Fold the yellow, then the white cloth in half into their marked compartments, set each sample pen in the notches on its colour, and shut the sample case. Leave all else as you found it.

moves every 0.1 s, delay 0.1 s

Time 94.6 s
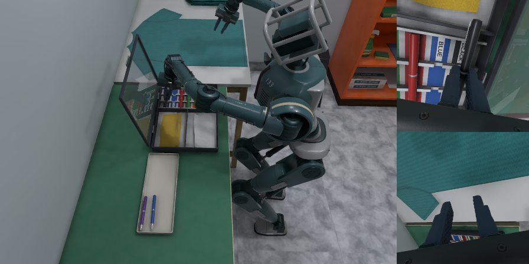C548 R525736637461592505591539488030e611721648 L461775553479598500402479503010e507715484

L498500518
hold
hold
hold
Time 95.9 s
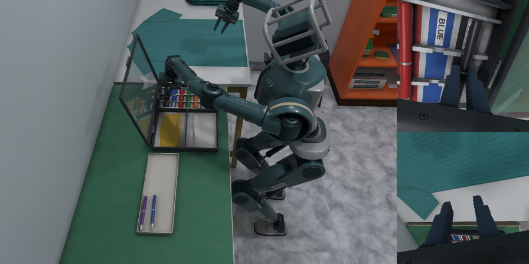C548 R525736637461592505591539488030e611721648 L460783558478598501402478503010e512721495

L501505500
hold
hold
hold
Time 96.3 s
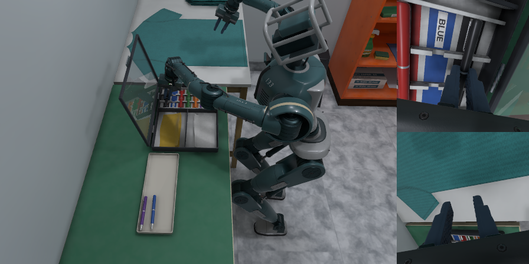C548 R525736637461592505591539488030e611721648 L460784558478598501402478503010e512722495

hold
hold
L500500500500500500510
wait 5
L500489500
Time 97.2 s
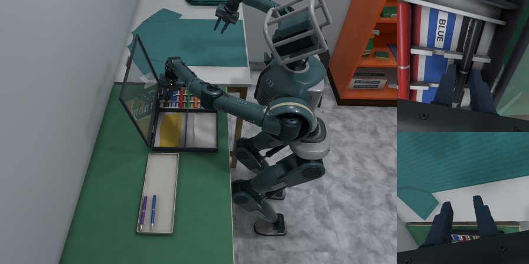C548 R525736637461592505591539488030e611721648 L460784558478598501402478503020e512722495

L500479497
L500474485e490480478
L501477469e483477461
L501485451
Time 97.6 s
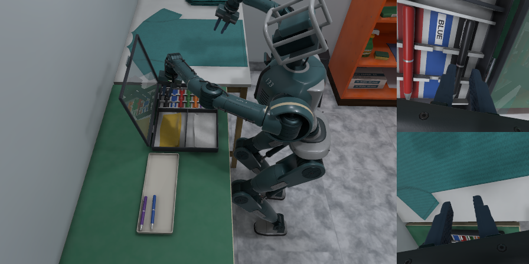C548 R525736637461592505591539488030e611721648 L460776554478598501403478503020e508715486

L502493438
L503498432
L503498431e497491429
L503499430499499499500e503492434
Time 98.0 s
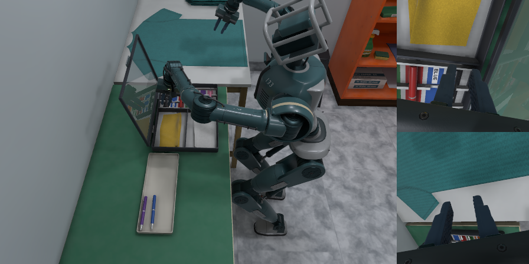C548 R525736637461592505591539488030e611721648 L460773533477597502403477503020e504712464

L502499430e509494436
L502499430
L502498430
L502498431
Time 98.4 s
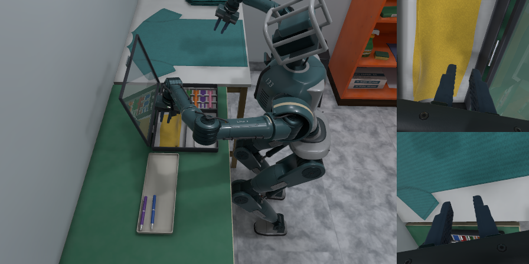C548 R525736637461592505591539488030e611721648 L461772504478597501403478502020e507709437

L502499431e527501446
L501499432500500499500e529501452
L501500431500500498500e531504456
L499500432500500497500e530506463
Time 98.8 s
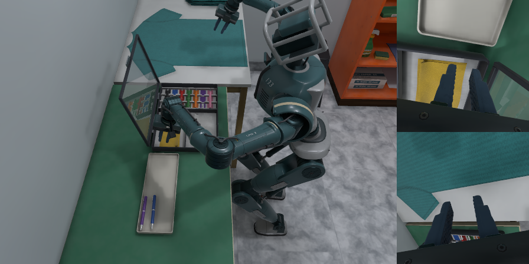C548 R525736637461592505591539488030e611721648 L462771475478598501402478502020e518710414

L498501432499499496500e528507469
L496501432499499495500e524506476
L496502432499499494500e520504482
L495502432499499493500e516502487
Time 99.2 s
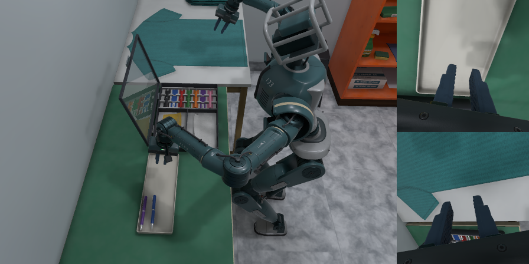C548 R525736637461592505591539488030e611721648 L462772446484599501401484502020e530713400

L494502433499499493500
L494503432499498493500
L495503436500498493500
L496502450499499495500
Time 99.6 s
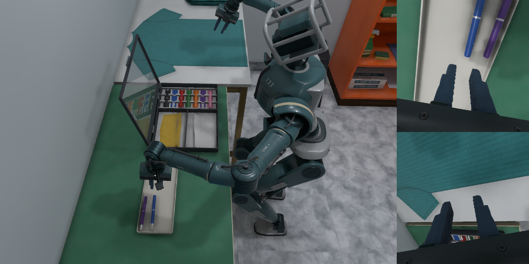C548 R525736637461592505591539488030e611721648 L460773417494600500400494500020e535714396

L497501467499500497500
L498501484
L499500495
hold
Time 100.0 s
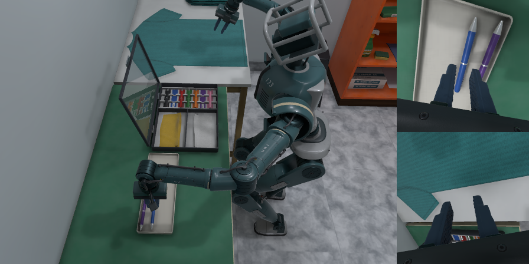C548 R525736637461592505591539488030e611721648 L459773402500600500400500499020e534716396

hold
hold
L499505500
L499511500
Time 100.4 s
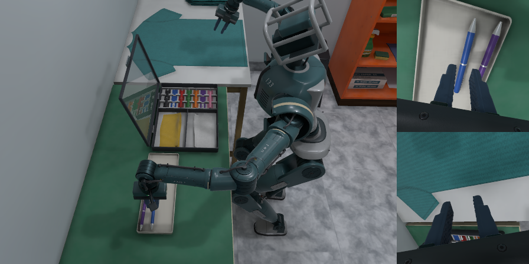C548 R525736637461592505591539488030e611721648 L459773402500600500400500499020e534715396

L500518500500500499500
L500522500
L499521500e498503502
L499517500
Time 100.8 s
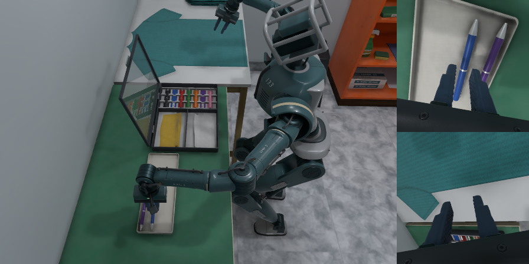C548 R525736637461592505591539488030e611721648 L459780402501600500400501499020e533718397

L500511500
L501508500
L500504500
hold
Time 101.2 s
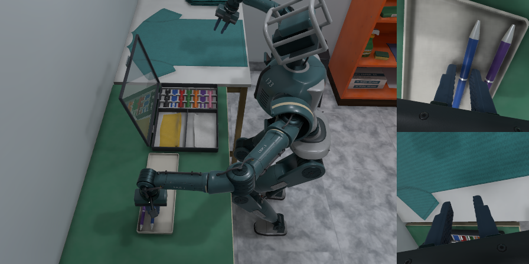C548 R525736637461592505591539488030e611721648 L459785402501600500400501499020e532719397

hold
hold
L500500500500500500480
hold
hold
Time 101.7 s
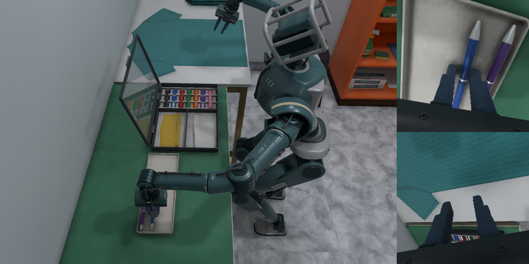C548 R525736637461592505591539488030e611721648 L459786402500600500400500499018e532719397

hold
hold
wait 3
L500490500
L500480501
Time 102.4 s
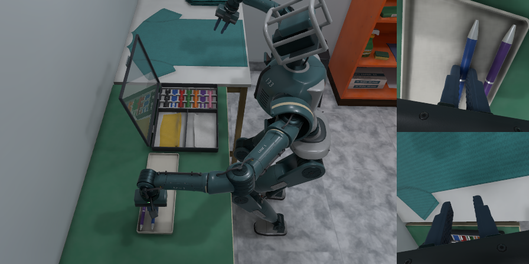C548 R525736637461592505591539488030e611721648 L459786402500600500400500499010e532719397

L501471509500500501500
L502469521500500502500
L504477541500501504500
L505489558501501506500e502494499
